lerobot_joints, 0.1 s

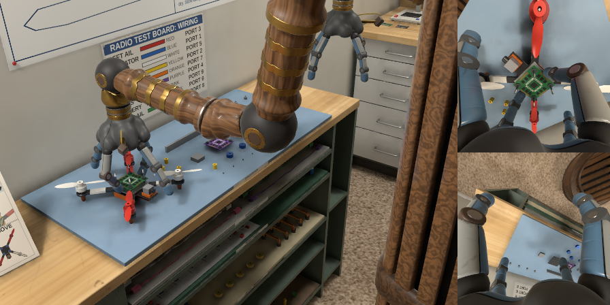R joints 71 46 -89 105 47 -101 -60, 602 -353 1061, 0 0 -100, 0 100 0, 195, tips 0 -110 179, 109 0 179, 0 109 179, -109 0 179. L joints -22 14 44 89 -9 -99 -90, 604 370 921, 0 0 -100, -39 92 0, 62, tips 0 41 179, 129 0 170, 0 -41 179, -128 0 170. Torso joints 631. Base. Camera -449 736 1598, 73 -47 -49, -55 -83 -3
{"right_j1.pos": 70.6, "right_j2.pos": 45.7, "right_j3.pos": -89.2, "right_j4.pos": 104.8, "right_j5.pos": 46.7, "right_j6.pos": -100.7, "right_j7.pos": -60.4, "right_grip.pos": 100, "right_thumb_x.pos": 0.0, "right_thumb_y.pos": -109.6, "right_thumb_z.pos": 178.9, "right_index_x.pos": 109.4, "right_index_y.pos": 0.0, "right_index_z.pos": 179.0, "right_middle_x.pos": 0.0, "right_middle_y.pos": 109.4, "right_middle_z.pos": 179.0, "right_ring_x.pos": -109.4, "right_ring_y.pos": 0.0, "right_ring_z.pos": 179.0, "left_j1.pos": -22.0, "left_j2.pos": 13.8, "left_j3.pos": 44.2, "left_j4.pos": 89.2, "left_j5.pos": -9.4, "left_j6.pos": -99.1, "left_j7.pos": -89.8, "left_grip.pos": 32, "left_thumb_x.pos": 0.0, "left_thumb_y.pos": 40.9, "left_thumb_z.pos": 178.9, "left_index_x.pos": 129.3, "left_index_y.pos": 0.1, "left_index_z.pos": 169.8, "left_middle_x.pos": 0.3, "left_middle_y.pos": -40.7, "left_middle_z.pos": 179.0, "left_ring_x.pos": -127.9, "left_ring_y.pos": 0.0, "left_ring_z.pos": 170.4, "t1.pos": 631.0, "forward.pos": 0.0, "left.pos": 0.0, "turn_left.pos": 0.0}

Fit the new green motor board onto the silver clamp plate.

{"right_j1.pos": 70.6, "right_j2.pos": 45.6, "right_j3.pos": -89.2, "right_j4.pos": 104.8, "right_j5.pos": 46.7, "right_j6.pos": -100.7, "right_j7.pos": -60.4, "right_grip.pos": 100, "right_thumb_x.pos": 0.0, "right_thumb_y.pos": -109.6, "right_thumb_z.pos": 178.9, "right_index_x.pos": 109.4, "right_index_y.pos": 0.0, "right_index_z.pos": 179.0, "right_middle_x.pos": 0.0, "right_middle_y.pos": 109.4, "right_middle_z.pos": 179.0, "right_ring_x.pos": -109.4, "right_ring_y.pos": 0.0, "right_ring_z.pos": 179.0, "left_j1.pos": -22.0, "left_j2.pos": 13.5, "left_j3.pos": 44.2, "left_j4.pos": 88.6, "left_j5.pos": -9.2, "left_j6.pos": -98.2, "left_j7.pos": -89.6, "left_grip.pos": 24, "left_thumb_x.pos": 0.0, "left_thumb_y.pos": 38.9, "left_thumb_z.pos": 178.4, "left_index_x.pos": 128.8, "left_index_y.pos": 0.9, "left_index_z.pos": 170.1, "left_middle_x.pos": -0.2, "left_middle_y.pos": -37.2, "left_middle_z.pos": 178.0, "left_ring_x.pos": -128.9, "left_ring_y.pos": 0.0, "left_ring_z.pos": 170.4, "t1.pos": 631.0, "forward.pos": -0.1, "left.pos": 0.1, "turn_left.pos": 0.0}
